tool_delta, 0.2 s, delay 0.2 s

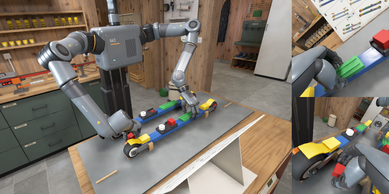R -117 540 637, -21 97 16, 59 0 81, 45, tips 17 16 124, 26 78 124, 6 77 124, -13 40 67. L 213 505 747, 0 100 0, -59 0 81, 33, tips 16 -23 123, 26 -72 124, 6 -73 123, -14 -42 56. Base. Camera 576, -3 45 89, 100 6 0

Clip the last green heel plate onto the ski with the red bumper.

R498499500500500500501t500500500i500499500m500500500r500500500 L500502497498500500485t505463486i498520495m500518494r500500500 B500500499
